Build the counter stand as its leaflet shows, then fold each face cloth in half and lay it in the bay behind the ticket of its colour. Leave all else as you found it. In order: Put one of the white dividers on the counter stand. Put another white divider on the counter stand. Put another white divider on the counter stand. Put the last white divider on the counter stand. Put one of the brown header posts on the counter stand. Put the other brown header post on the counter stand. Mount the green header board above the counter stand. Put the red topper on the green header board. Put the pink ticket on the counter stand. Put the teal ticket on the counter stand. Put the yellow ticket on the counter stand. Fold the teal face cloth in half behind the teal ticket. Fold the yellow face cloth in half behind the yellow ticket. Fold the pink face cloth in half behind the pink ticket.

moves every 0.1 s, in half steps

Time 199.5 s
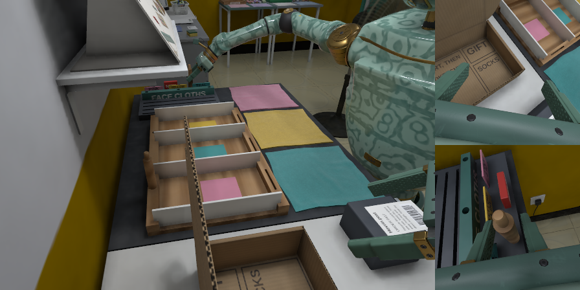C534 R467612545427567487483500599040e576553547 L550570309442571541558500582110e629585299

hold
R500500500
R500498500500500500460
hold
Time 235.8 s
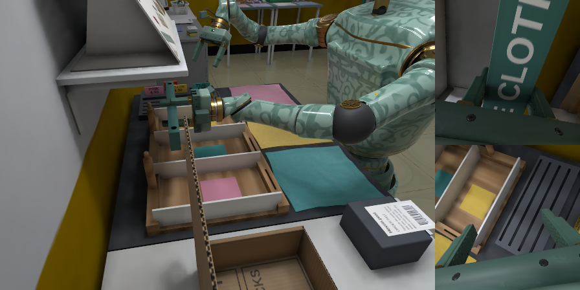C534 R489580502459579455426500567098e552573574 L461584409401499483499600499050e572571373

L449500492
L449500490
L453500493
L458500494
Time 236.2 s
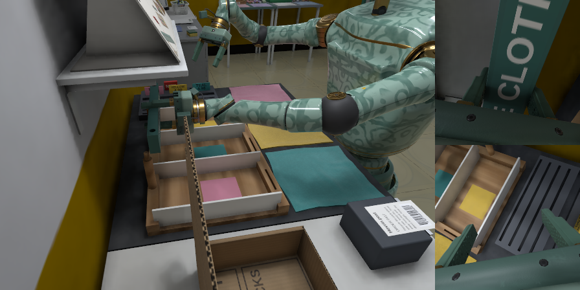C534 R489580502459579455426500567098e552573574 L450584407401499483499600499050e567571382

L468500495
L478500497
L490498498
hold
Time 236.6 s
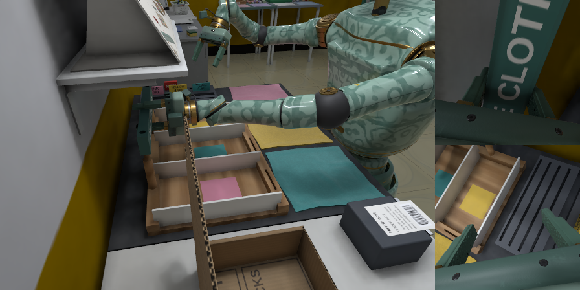C534 R489580502459579455426500567098e552573574 L446585406401499483499600499050e565571388

hold
hold
L500498500
L502500498
L502502498
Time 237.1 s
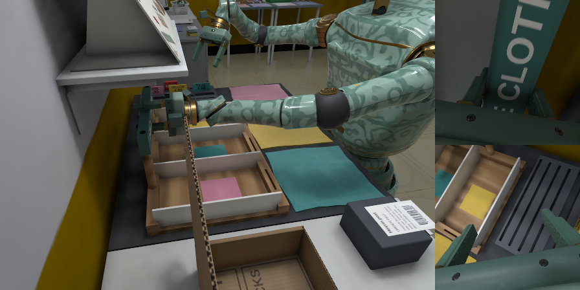C534 R489580502459579455426500567098e552573574 L446585406401499483499600499050e565571388

L502500498
L502500500
L502502500
hold
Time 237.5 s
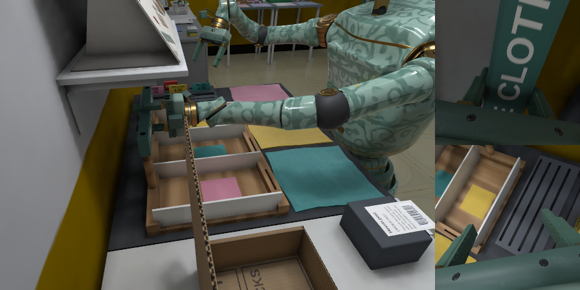C534 R489580502459579455426500567098e552573574 L446586406401499483499600499050e565571388

L502500500
L502500500
L502502500
L502502500
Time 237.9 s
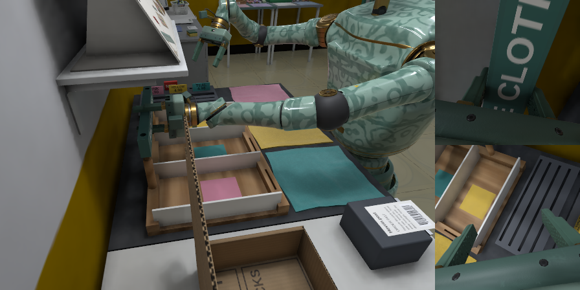C534 R489580502459579455426500567098e552573574 L446587406401499483499600499050e565572388

hold
L502500500
L502502500
L502504500
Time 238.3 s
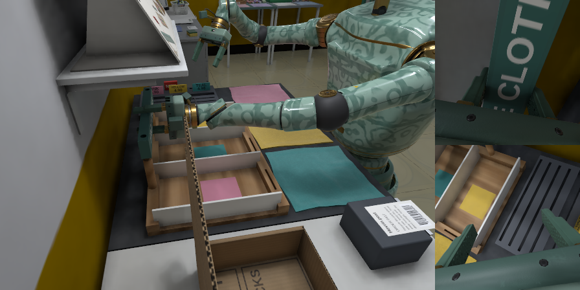C534 R489580502459579455426500567098e552573574 L446588406401499483499600499050e565572388

L502502500
L502502500
L502502500
L502504500
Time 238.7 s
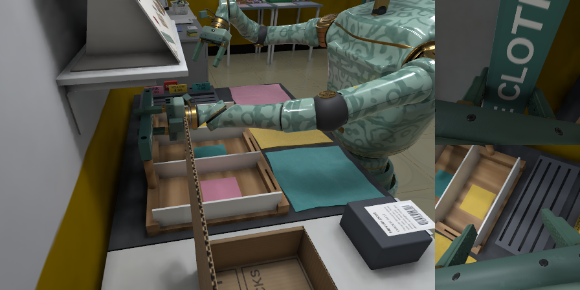C534 R489580502459579455426500567098e552573574 L446589406401499483499600499050e565573389

L502504500
L502502500
L502502500
L502502500
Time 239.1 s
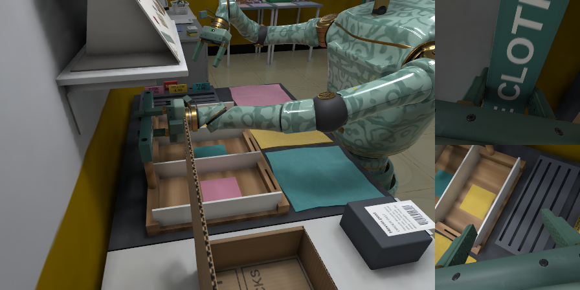C534 R489580502459579455426500567098e552573574 L446590406401499483499600499050e565574389

L500502498
Le498494502
L502500500
L502500502
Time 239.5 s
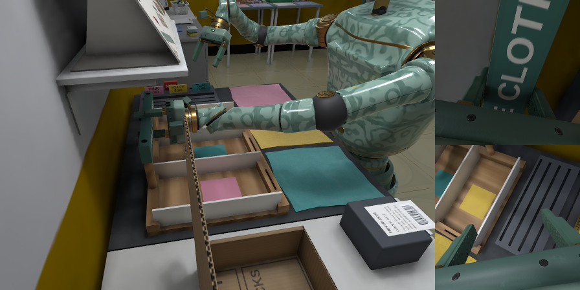C534 R489580502459579455426500567098e552573574 L446591406401499483499600499050e565573389

hold
L502502500
hold
L502504500
L502506500
L502508500
hold
L502510500
L502512500
L500500500500500500500
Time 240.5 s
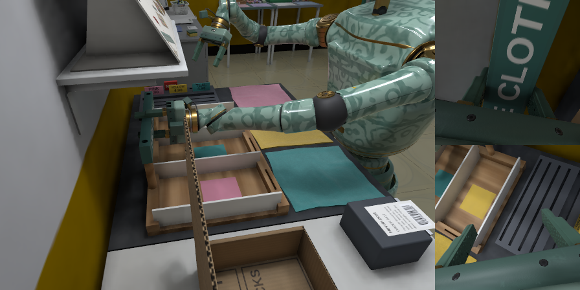C534 R489580502459579455426500567098e552573574 L446591406401498483498600499050e565574390

L500500502500500498500
hold
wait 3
L502498500
hold
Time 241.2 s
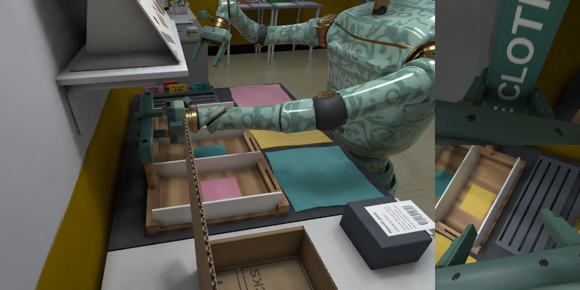C534 R489580502459579455426500567098e552573574 L446591406401499483499600499050e565574389

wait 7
L502498500500500500525
hold
hold
hold
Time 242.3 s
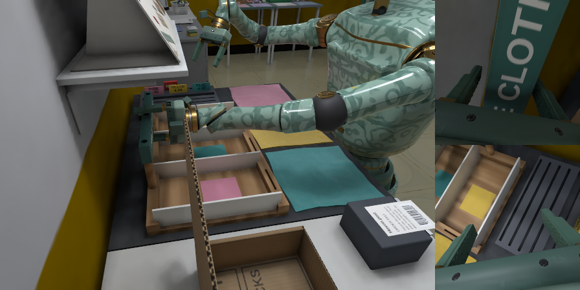C534 R489580502459579455426500567098e552573574 L446591406401499483499600499075e565574389

hold
hold
R493500509500504500497 L504500501
R481504519500508498490 L508500503
R471508530503514496500 L514500504
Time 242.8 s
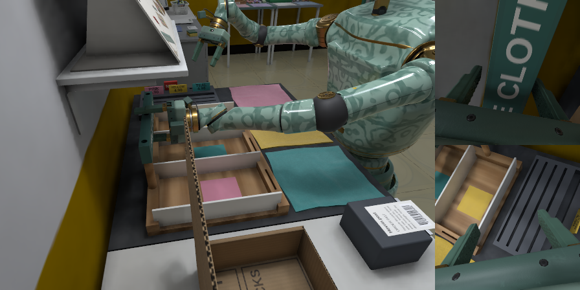C534 R487581504458579456428500569088e552573574 L447591406401499483499600499075e565574389

R462510539503520496491 L518498503500500500503
R457512544503522496500 L518498503
R455516546503522496491 L520498503
R455518546503524496500 L520500503
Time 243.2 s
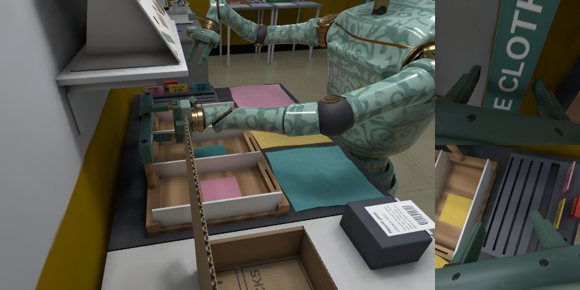C534 R477584513455582465440501580070e551573574 L451591407401499483499600499078e567574384

R457520544503524496491 L520500503
R459524544505524497500 L520498503
R461526545505524497491 L520498503
R461526543503524496500 L520498503500500500503
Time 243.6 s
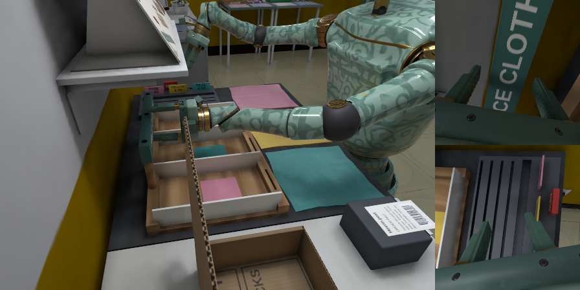C534 R468590523452584475455501590052e550573572 L455591407401499483499600499078e569575380

R461526541503524496491 L520498503
R463528541503524496500 L520498503
R465530541502522498493 L520498503
R466532539502520498500 L520498503
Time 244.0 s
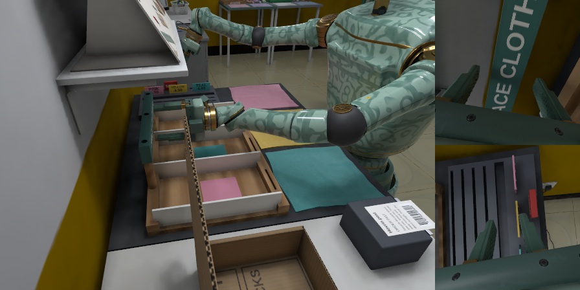C534 R459596533451586485472501596036e548574569 L459591408401500483500600499081e571576376

R466534535502516498495 L520498503e506496487
R469536534502512500500 L520498503
R475536529502508500500 L518498503500500502503
R482528524502506502500 L514500502
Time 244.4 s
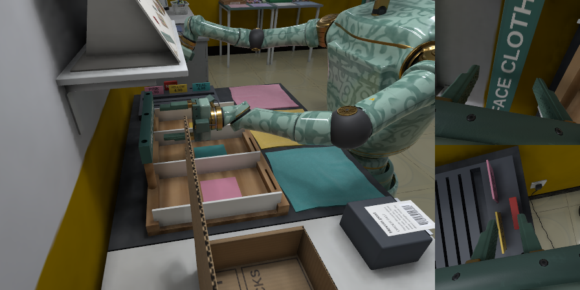C534 R452605540452587491481500598031e546575565 L463591409401499483499600499084e572576374

R488518514500504502500 L508498501
R493508507 L506498501
R498502502500500500497
hold
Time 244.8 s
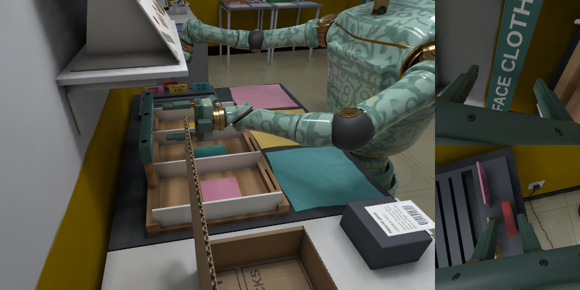C534 R450608542451587491483500599031e546576564 L464591409401499483499600499084e572576373

R502498500 L500498500
hold
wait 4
R500498498
hold
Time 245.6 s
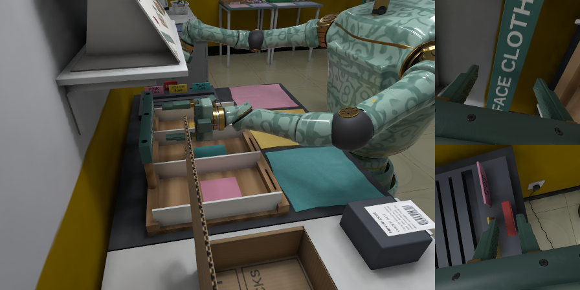C534 R450608542451587491483500599028e546576564 L464591409401499483499600499084e572576373

hold
hold
L502498500
L506494503506500501500
L511490508514500502500e499490496
